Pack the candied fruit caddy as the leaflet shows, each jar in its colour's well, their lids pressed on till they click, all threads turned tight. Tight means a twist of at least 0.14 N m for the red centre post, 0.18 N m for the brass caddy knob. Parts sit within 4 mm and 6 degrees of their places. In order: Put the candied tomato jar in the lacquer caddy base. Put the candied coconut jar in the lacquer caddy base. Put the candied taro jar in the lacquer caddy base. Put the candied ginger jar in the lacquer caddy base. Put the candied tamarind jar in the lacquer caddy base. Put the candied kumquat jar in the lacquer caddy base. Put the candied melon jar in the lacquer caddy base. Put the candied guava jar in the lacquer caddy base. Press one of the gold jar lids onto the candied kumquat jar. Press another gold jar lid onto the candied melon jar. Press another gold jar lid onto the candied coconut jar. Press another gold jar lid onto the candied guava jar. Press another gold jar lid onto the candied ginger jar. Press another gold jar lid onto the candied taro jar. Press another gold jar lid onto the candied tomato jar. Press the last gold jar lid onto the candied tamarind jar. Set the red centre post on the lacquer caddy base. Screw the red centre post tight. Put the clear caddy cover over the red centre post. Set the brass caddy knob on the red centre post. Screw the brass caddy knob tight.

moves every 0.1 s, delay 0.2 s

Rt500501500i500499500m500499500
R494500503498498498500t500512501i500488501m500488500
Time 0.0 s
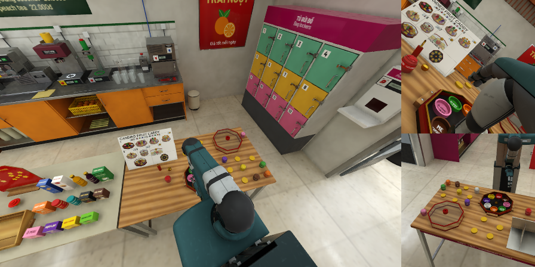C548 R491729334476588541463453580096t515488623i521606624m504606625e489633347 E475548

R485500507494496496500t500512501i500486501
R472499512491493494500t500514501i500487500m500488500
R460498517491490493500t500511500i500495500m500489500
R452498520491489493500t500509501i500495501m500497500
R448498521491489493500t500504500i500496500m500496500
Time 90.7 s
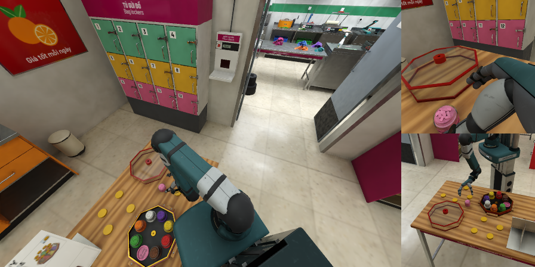C548 R447711333424564496496500600082t515499625i521595626m504598625e465599329 E475548

R493498500502491485500t501507500i500496500m500496500
R494498500502490485500t500503500i500497500m500495500
R494498500503489485500t500502499i500498499m500495500
R494498500503489486500i500501500m500499500
R494499500503489487500t500510500i500493500m500497500
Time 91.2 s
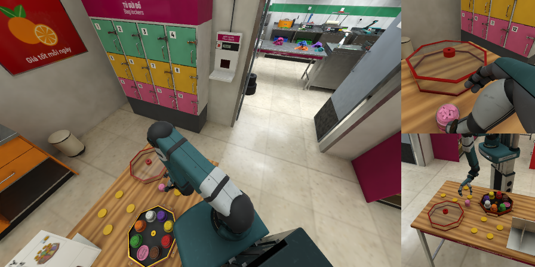C548 R444709332441580489481500598064t515508625i521587626m504588625e466585325 E475548

R494499500504488487500t500503500i500497500m500499500
R493499500504488488500t500499500m500499500
R494499500504488489500
R494499499505488490500
R494499499505487491500
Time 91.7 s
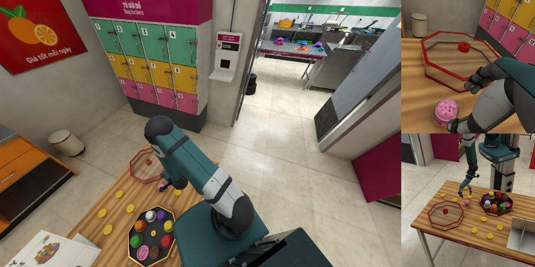C548 R441709332464592484460500592060t515510624i521585625m504586625e468575321 E475548

R494500499505487491500
R494500499505487491500
R494499499506487492500
R494499499506487493500
R495500498506487493500
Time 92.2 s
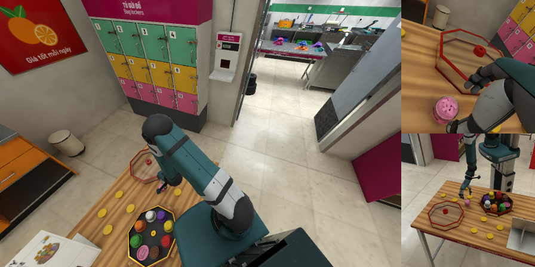C548 R439710332484598488439500579062t515508624i521585625m504586625e469571318 E475548

R494500498506486493500
R494500498507486494500
R495501498507487495500
R495507499505491497500
R494513499
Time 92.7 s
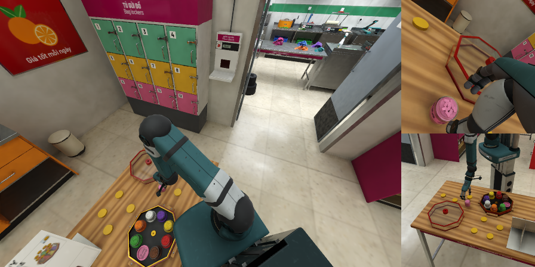C548 R437710331498600497421500562062t515508624i521585625m504586625e468569315 E475548

R496512499500499500500
hold
R500501500
hold
Rt500504500i500496500m500496500
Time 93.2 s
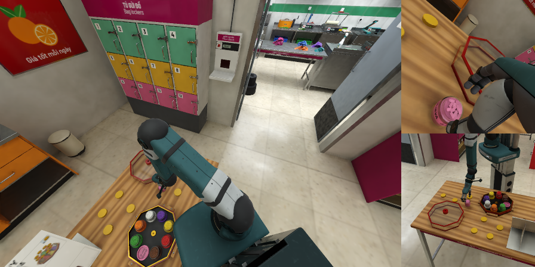C548 R435714331500600500418500557062t515508624i521585625m504586625e465573315 E475548

R500506499t500505500i500495500m500495500
R500514498500499499500t500505500i500495500m500495500
R500517499t500505500i500495500m500495500
R501515499500500500500t500504500i500495500m500495500
R501510500t500504500i500495500m500495500
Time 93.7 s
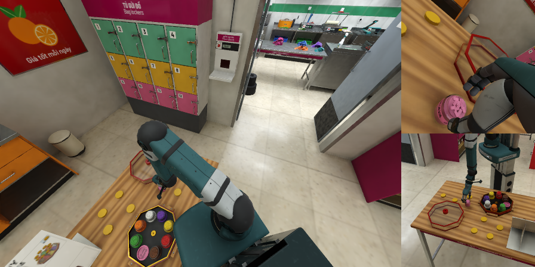C548 R435718331500600500417500556052t515513624i521580625m504581625e464576316 E475548

R500506500t500504500i500495500m500495500
R500503500t500499500i500498500m500495500
Ri499500500m500495500
Rt500506499i500496499m500499499
Rt501515498i500491498m500498499
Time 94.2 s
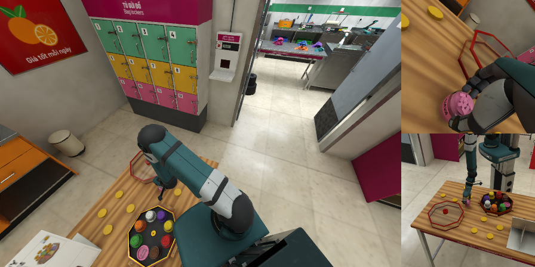C548 R435722331500600500417500556044t515515624i521575626m504573626e462581317 E475548

Rt501522496i500487497m500496498
Rm500494498
R500499500t502520496i499487497m500493498
R500497500
R500490500
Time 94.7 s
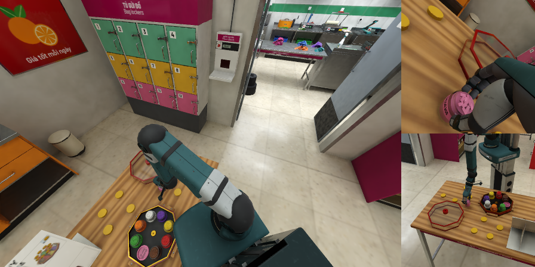C548 R435722331500600500417500556040t515518624i522573625m504573625e462581317 E475548

R500482500
R500469499
R500458496500499500500
R499461482500496500500
R497472465500492500500
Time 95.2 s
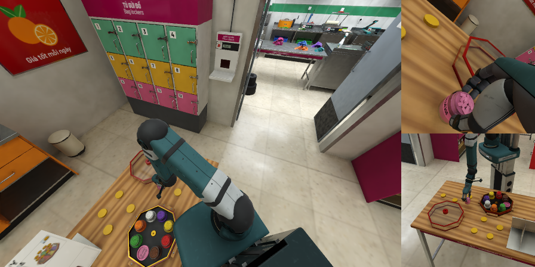C548 R435712330500600500417500556040t515518624i521573625m504573625e465573315 E475548

R494485454500488500500
R493494449500487499500
R493498446499486499500
R493499446500485500500
R493500445500485501500
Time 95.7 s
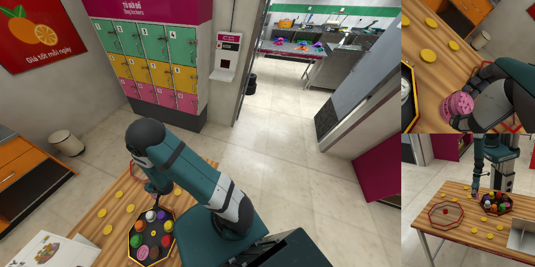C548 R433701310500600500408500540040t515518624i521573625m504573625e467561301 E475548

R493501444499485500500
R493501444499485500500
R493500444499485500500
R493500444499484500500
R493500444499484500500
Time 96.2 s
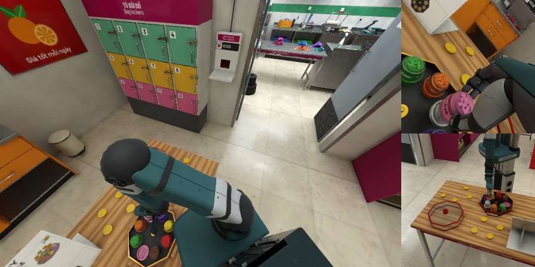C548 R430701283500600501401500513040t515518624i521573625m504573625e462560284 E475548

R494500443499485500500
R494501444499485500500
R495510454499488500500
R497521466499492500500
R498525480499495500500
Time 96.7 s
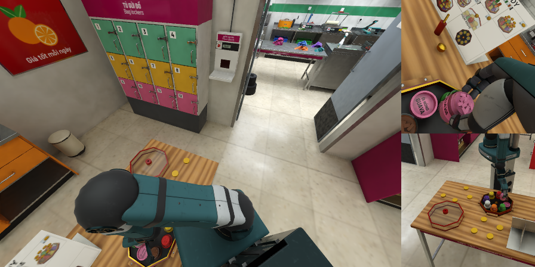C548 R426702255500600501401500486040t515518624i521573625m504573625e461561265 E475548

R499523491
R501515497
hold
hold
hold
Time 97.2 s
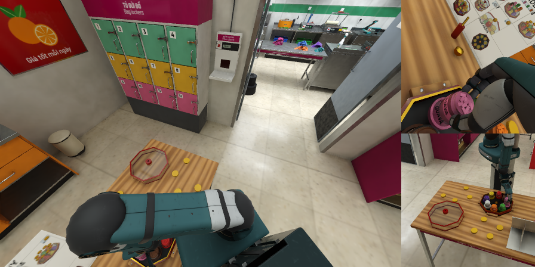C548 R426712248500600500402500480040t515518624i521573625m504573625e455571258 E475548

R500505500
R500511500
R500513500
R500512500
R500509500500500501500
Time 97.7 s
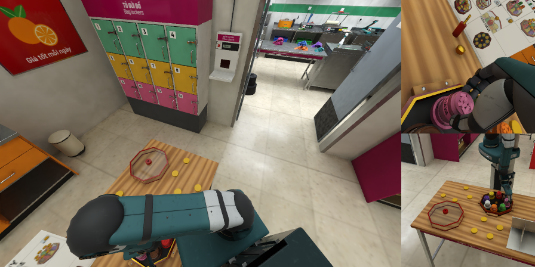C548 R426715248500600500402500480040t515518624i521573625m504573625e454573258 E475548

R500507500
hold
hold
hold
Rt500515497i499490498m501496499
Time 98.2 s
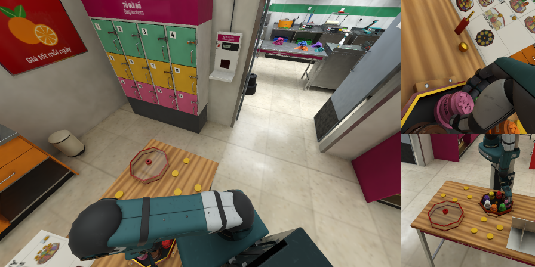C548 R426719248500600500402500480041t515517624i521574625m504573625e451578257 E475548

Rt500505500i500497500m500499500
R501499500t500499500i500501500m500501500
R501497500t500497500i500503500m500503500
R500489500t500495500i500505500m500505500
R497481501t500494500i500507500m500508500
R485480507500503500500t500497500
R470485513500505500500i500503500
R457492518500506500500
